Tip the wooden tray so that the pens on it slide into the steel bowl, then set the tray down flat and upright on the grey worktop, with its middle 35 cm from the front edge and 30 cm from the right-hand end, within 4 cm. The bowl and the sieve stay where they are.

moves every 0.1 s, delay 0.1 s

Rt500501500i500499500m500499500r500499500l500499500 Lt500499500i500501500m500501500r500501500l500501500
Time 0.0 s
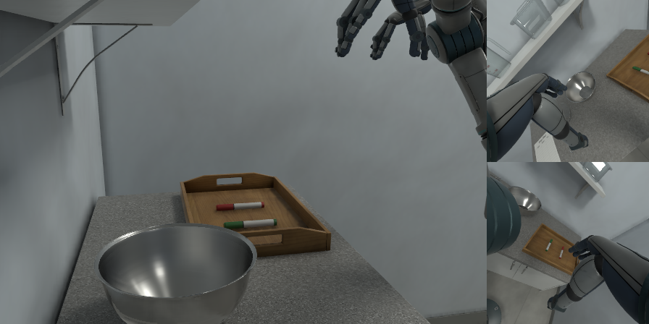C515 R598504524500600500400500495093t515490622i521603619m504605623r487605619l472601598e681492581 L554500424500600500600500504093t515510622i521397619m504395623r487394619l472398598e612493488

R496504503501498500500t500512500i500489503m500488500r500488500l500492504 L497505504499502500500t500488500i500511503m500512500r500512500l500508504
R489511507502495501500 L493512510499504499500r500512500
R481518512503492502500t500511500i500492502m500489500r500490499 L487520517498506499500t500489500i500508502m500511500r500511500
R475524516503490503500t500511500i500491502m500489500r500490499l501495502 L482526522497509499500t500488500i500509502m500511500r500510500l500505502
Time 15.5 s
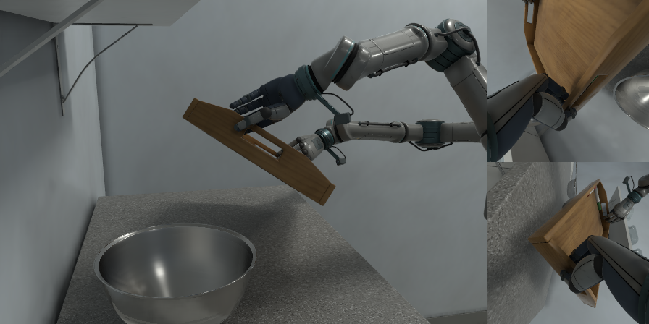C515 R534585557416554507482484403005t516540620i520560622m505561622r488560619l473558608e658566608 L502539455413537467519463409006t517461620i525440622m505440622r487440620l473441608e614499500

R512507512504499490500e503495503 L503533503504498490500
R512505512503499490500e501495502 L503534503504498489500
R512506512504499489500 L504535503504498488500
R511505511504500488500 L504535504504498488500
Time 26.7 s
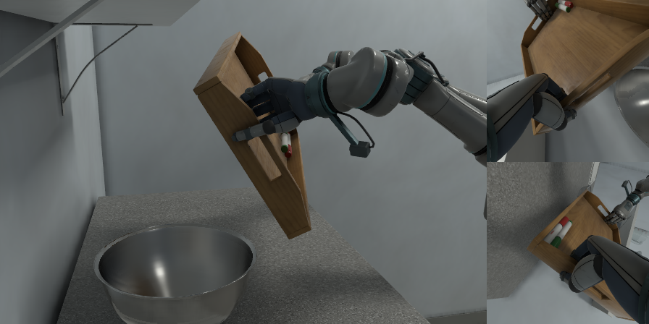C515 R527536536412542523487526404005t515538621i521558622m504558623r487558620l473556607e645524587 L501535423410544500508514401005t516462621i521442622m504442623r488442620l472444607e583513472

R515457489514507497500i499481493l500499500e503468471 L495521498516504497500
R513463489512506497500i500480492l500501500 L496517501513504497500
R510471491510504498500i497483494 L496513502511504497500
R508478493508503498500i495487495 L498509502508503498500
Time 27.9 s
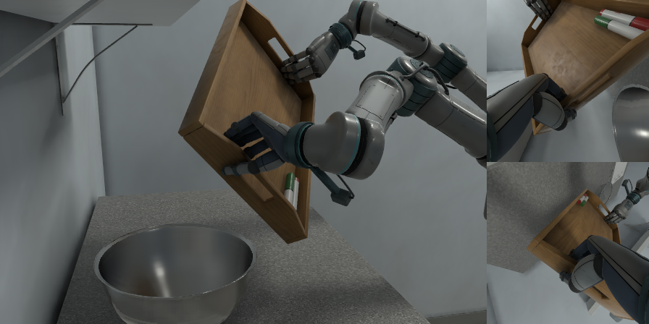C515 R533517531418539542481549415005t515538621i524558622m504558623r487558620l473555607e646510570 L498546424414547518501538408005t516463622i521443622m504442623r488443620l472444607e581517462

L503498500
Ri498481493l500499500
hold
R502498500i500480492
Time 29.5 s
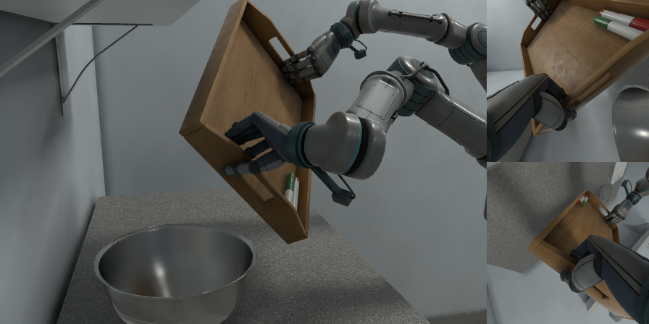C515 R534517531418539541481549415005t514538621i524558622m503559623r487559620l472556607e657496555 L498545424414547518501538407005t515463622i521443622m501443623r488443620l472444607e581516462

R492508492495496502500 L507487482496495502500
R487513487492494503500i494484494l500501500 L509482474493493503500
R482517482490492505500 L509478467491491504500m504516492r500507497e501499494
R477522477488491507500 L509473463489490506500
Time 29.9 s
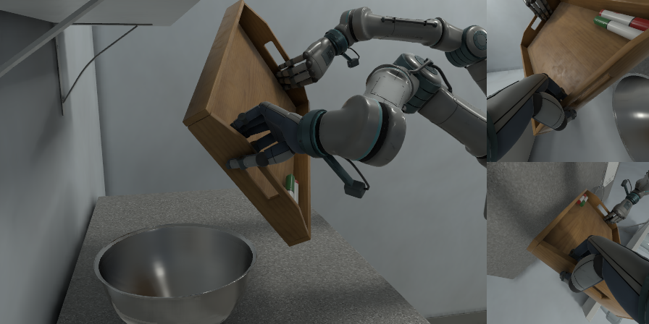C515 R528522525413539530486539409005t514538621i522558622m503559623r487559620l472557608e652501558 L501539413411545506508528404005t515463622i521443622m500443622r487443620l472444607e582515460

R473526473487491508500i498480493l500498500 L507470462488490507500
R471529472486492509500 L503469465487491509500
R472530472486493511500t505535478i500479492 L499471470487493511500
R474533476486496513500r502491497l499500500 L493475478488495512500
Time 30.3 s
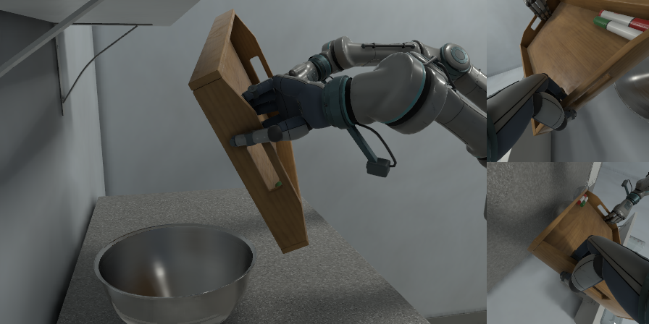C515 R515535512406532512494520402005t514538621i519558622m503558623r487558620l471556607e640515561 L502526397406532487517511402005t515463622i521443622m500443622r486443619l472444607e583514455

R476535482487499514500 L486481487489498513500
R477537489489503515500t504536477i498482493l499501500 L478490496490502514500
R480535494491506514500 L472499503493505515500t504462476m505517491r501506498
R491526496495508513500l502500500 L472504503497507513500
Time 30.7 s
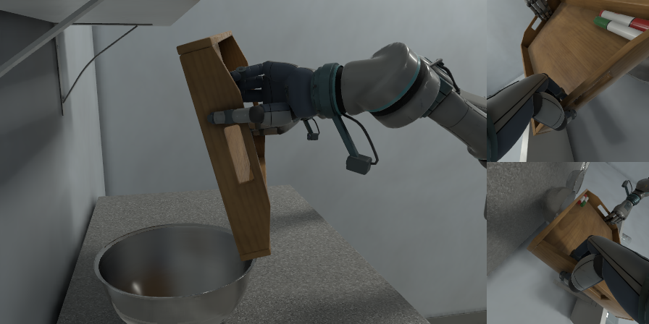C515 R505550506402514511489503401005t515538621i520558622m504558623r487558620l471557608e631534562 L492521394401511487513499401005t515463622i521443622m500443623r486443619l472444607e582517449

R502515494498509512500i500480492 L475504501499509511500
R512505492499510509500e503487493 L480502500501510509500
R516501492500511507500l501498500 L483500501502510507500
R511501496501509508500i495485494 L488499502503508508500
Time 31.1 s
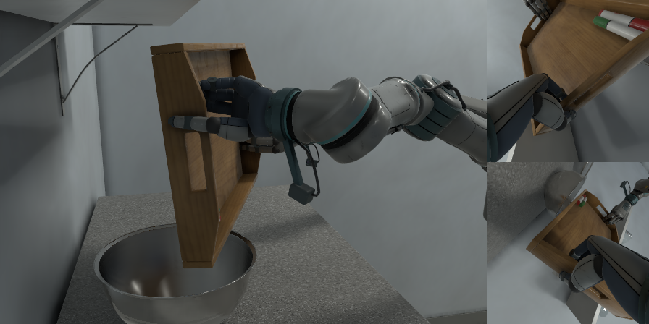C515 R507554504403501526474500403005t516537621i527557622m504558623r488558620l473556607e632531559 L481523395400498501499499400005t514463622i521443622m500443622r486443620l472444607e582526434

R501501499501505509500 L492500502503505509500m505518490
R493501503501502509500e493519498 L494499503503502510500
R488499505502501509500i496483494e492528501 L496499503503501510500
R489498504502500509500e493529500 L499499503503500509500m502516492
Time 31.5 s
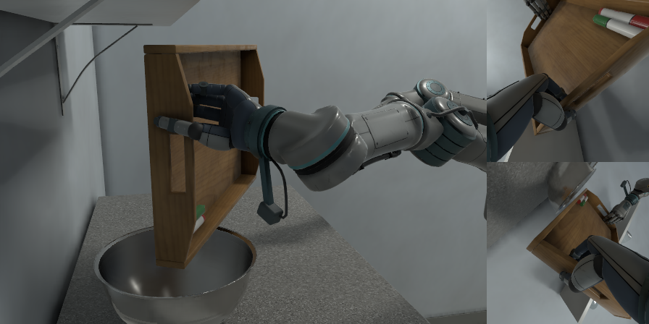C515 R504554505406486531469499405005t515538621i521558622m504558623r487558620l473555607e630537557 L478523396402482506494502400005t515463622i521443622m504442623r486443620l472444607e583533428

R493499503502500509500i498481493r501491496e495524498 L501499501503500508500
R496499502501500508500e497522499 L504499500503500508500
R498499501501500508500e498518498 L507500499502500508500m501515492r501507497
R501499501502500508500i496484494r501492497 L509500499502500507500
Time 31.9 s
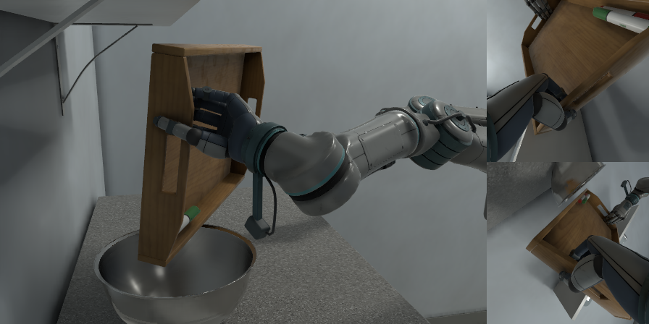C515 R502554505408476530470498405005t516537621i525557622m504557622r488557619l473555607e628546556 L479523396404472505493505400005t515462622i521443622m504442623r486443620l472444607e582533429

R504499501502500508500e499512502 L511500498502500507500
R506499500501500508500e499513503 L513500497503500508500
R507500499501500508500i497483493m501486493e501510503 L514501497503500508500
R507499499501500507500e501507503 L514501497502500507500
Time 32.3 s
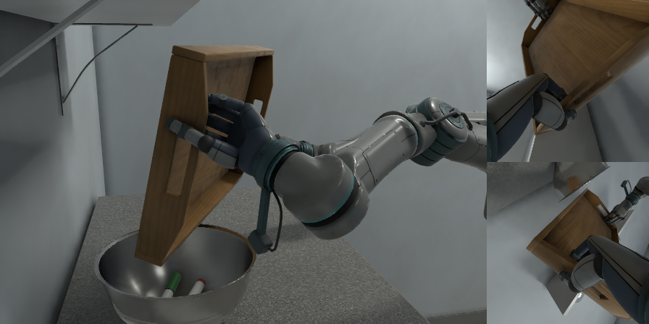C515 R504554505411464529470497405005t516538621i522557622m503558623r488558620l473555607e628551557 L484524394408461504493507401005t515463622i521443622m505442623r486443619l472444607e581532431

R507499499501500506500 L513500497502500505500
R505498500
L504498500
R502498501
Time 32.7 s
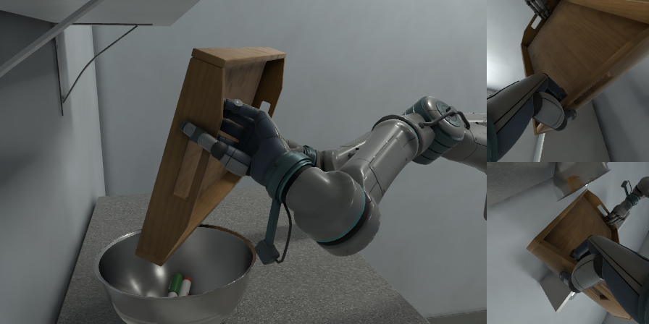C515 R505554504413460529470497405005t515538621i522557622m503558623r487558620l473555607e628552557 L487524393410457503493508401005t515463622i521443622m505442623r486443619l472444607e581532433

hold
hold
R503498501499500497500 L499496501499501497500
R505497501498500493500 L497494502498501493500
R507496500496500490500 L496493502498500490500t503463477m500514493
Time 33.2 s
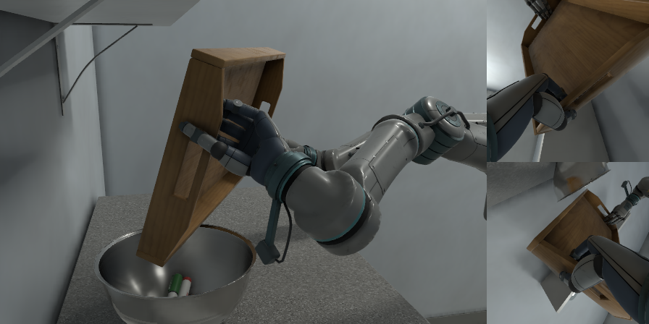C515 R506554504412463529469498405005t515538621i522557622m503558623r487557620l473555607e628550560 L486524394408460505492507401005t515463622i521443622m505442623r486443619l472444607e581532432

R509495500495500488500 L495492503498499487500
R510493500495500485500 L494492503497499485500
R511491500495499483500 L495492504496500483500m502516492
R515489501496498483500t503536478i498481493m502485492 L501492504497499482500
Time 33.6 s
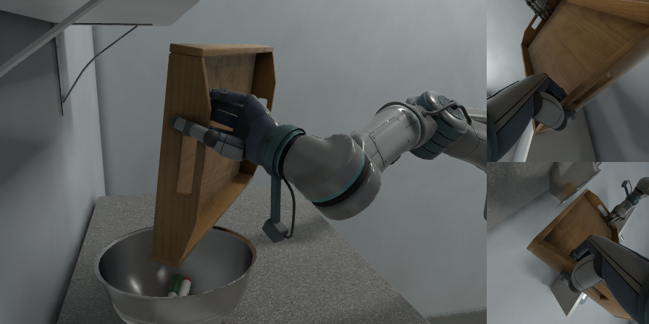C515 R509554504406484531469499405005t515538621i522557622m503558623r487558620l473555607e630540564 L483523395402481506493503400005t515463622i521443622m502442623r486443619l472444607e582529432

R521488505496498483500e516452508 L511492507498498483500m504517491
R528486514496497484500e524445511 L525493513499496485500m505518490
R533484522497495485500 L537493518499495486500
R535485528497496484500i503481493 L539493524499495485500
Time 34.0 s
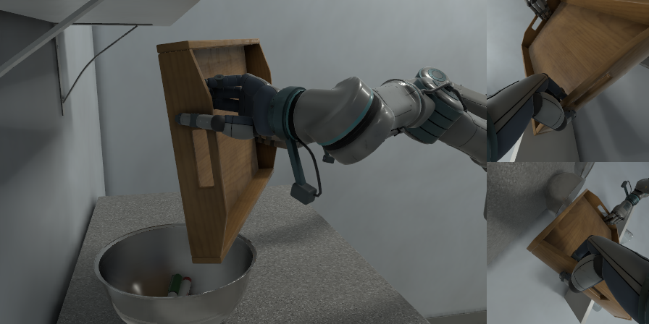C515 R518550507404508527474503404005t515537621i517557621m503557622r487557620l473555607e640518569 L489522398400506502498501400005t514463622i521443622m502443622r486443619l472444607e581520446

R535486530497497483500 L534496528499496483500m502515492
R531494530497498482500 L522503530498498482500
R524502530496500482500 L509511532497500482500m501514493
R517511532496502482500t503536478i503480492l499500500 L498520535497502482500m499512495
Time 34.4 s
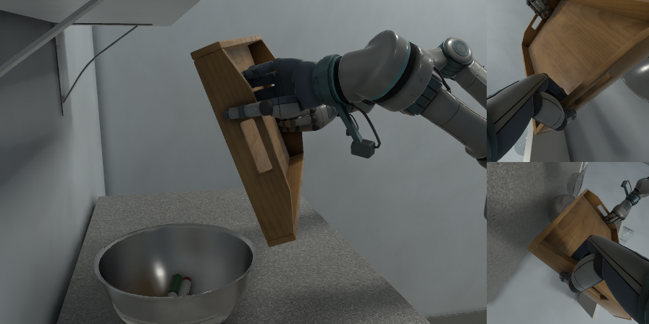C515 R533548521409537521479505402005t515537621i517557621m503557622r487557620l473555607e654502571 L501524412406533497502497400005t515463622i521443622m507443622r486443619l472444607e581516463

R513518534496503482500 L492527538497502482500
R510524534496503483500 L490533539497502482500
R508525533496503484500t502536478i498483493 L490535537497502484500m500514493r502507497e492521522
R507526530496502485500 L489536535497502485500
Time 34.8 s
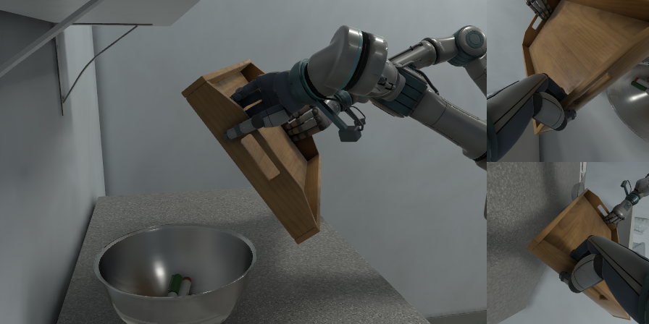C515 R538558533421557521478506403005t515537621i523557622m503557622r488557620l472555607e658499569 L498536426416554498498492400005t514463621i521443622m505442623r486442619l472444607e578522474

R506527528496502485500 L489537533496502484500
R506527527496502484500i502481492e489507498 L490539532496502484500
R506526526496502484500e487509497 L491540530496501484500
R506526525496502484500i503479492 L493540529496501483500
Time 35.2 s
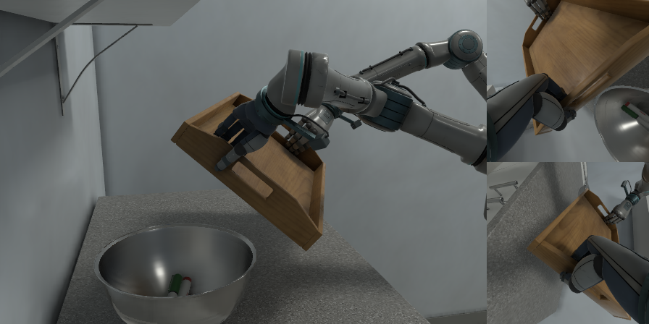C515 R541571546438576519477506403005t514537621i516557621m503557623r487558620l472555607e653502569 L494554441431572496492488401005t515463622i521443622m506442623r487443619l472444607e576532481

R507526523495502483500 L494540527496501483500
R506525522495502483500 L495539525496500483500
R505526521496502483500t502536478i499483493 L496540523496500483500
R504527520496501483500i498484494l501500500 L497542522496500484500e493526496
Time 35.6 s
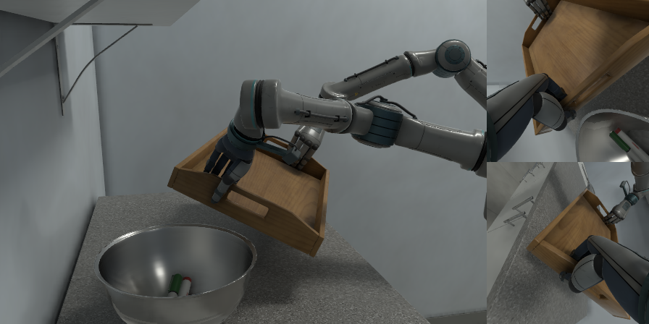C515 R544583555460590514476505403005t515537621i523557622m503557623r488558620l472555607e646511571 L492573452453588492487484402005t515463622i521443622m506442623r487443619l472444607e574542482

R503526518496501485500 L497541519496500485500
R502527517497501486500 L497542517496500485500
R502526515497501487500l501498500 L498539515497500487500
R502525512498501489500 L499536511498500490500
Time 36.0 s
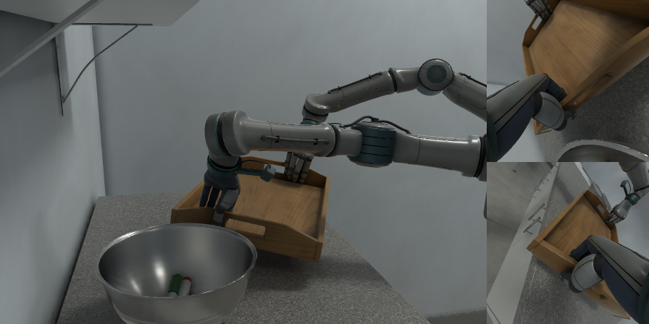C515 R546596563482598509477505403005t515538621i523557622m503558623r488558620l473556607e637527574 L491592461475596486482482403005t515463622i521443622m506442623r487443619l472444607e571551477

R500522509499501492500 L500530508498500493500
R500516506499501495500 L501523505499500495500
R501512504499500497500t501532482i498485494m502487493r500493497 L500517502499500497500t503466481i499518493m499512494r501506498
R501506502t500516493i499493498m501494497r500497499 L500509501499500499500t501483493i499508498m499506498r500503499
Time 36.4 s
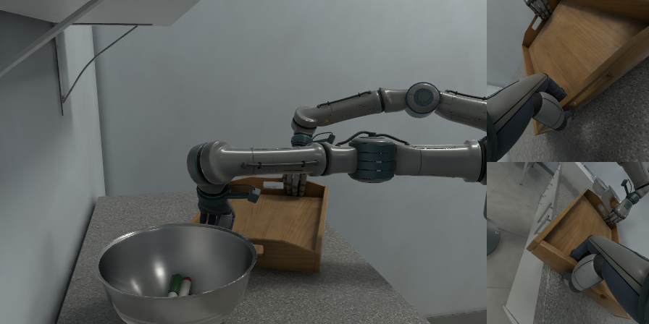C515 R546606566494600506477505403005t515537621i523557622m503558623r488558620l473555607e633540574 L491606464485598484480482404005t515463622i521443622m506442623r487443619l472444607e570556471

R501502501t500499500i500501500m499501500r500501500l500501500 Lt500501500i499499500m500499500r500499500
Rt500498500i500502501m498503500r500503500l500503500 Lt500502499i499497500m501497500r500497500l500497500
Rt500496500i500504501m499504500r500505500 Lt500504499i500495501m501495500r500495500l499495500
Rt500488500i500512501m500511500r500511500l498516501 Lt501511499i500485501m501489499r500488500l499488501
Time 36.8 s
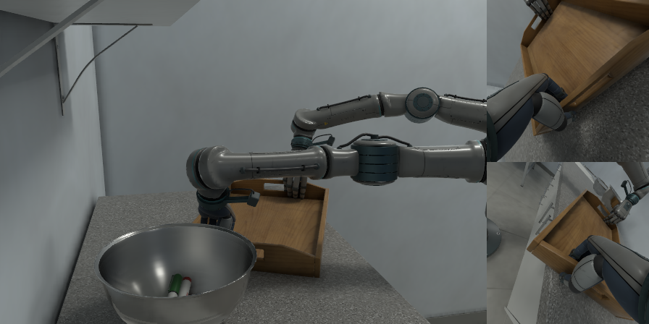C515 R547607566494600506477505403010t515535622i523559622m503560623r487560620l474557607e633540574 L491606465486598484480481404010t514466622i522442622m505440623r487441619l472442607e570556470

Rt500489500i500513501m500513500l500512500 Lt501511500i500483501m500489500r500490500l499489501
Rt500494500i499513500m501506500 Lt500506500i499482500m499490500r501494500l500492500
Ri498510499l500504500 Lt500501501i499482500m499496501l501496500
Ri497507498r500500499 Li499483500m499497501
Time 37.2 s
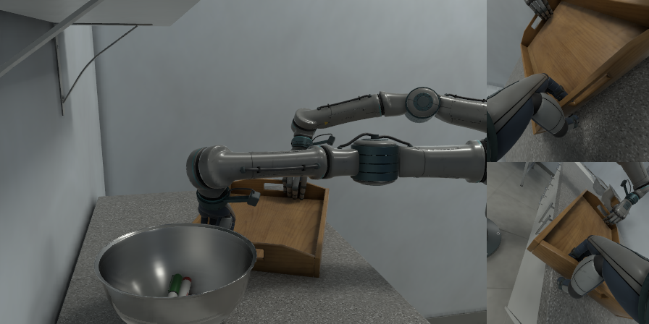C515 R547606567494600506477505403030t515525622i522569624m503571623r487570620l473569608e633540574 L491606464486598484480481404028t515475621i521435621m505430622r487431619l471430608e570556470

Li500485501m499498501
Lt500499500m498498501
Lm499497501l500499500
Ri500500501l500501500 Li501489502
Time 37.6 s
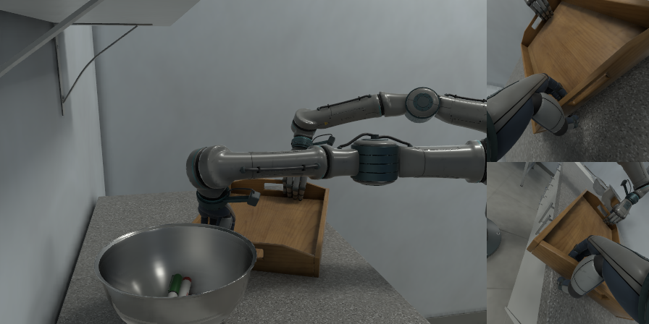C515 R547607567494600506477505403031t515526622i520574621m504569622r487570619l473572608e633540574 L491606464486598484480481404030t515474622i520430621m504430622r488431619l472429608e570556470

Ri500498501l500500499
Ri500498501l500500499 Li502489502
Ri500498500l500499500 Lm500499501
Ri501498500 Lm500501500
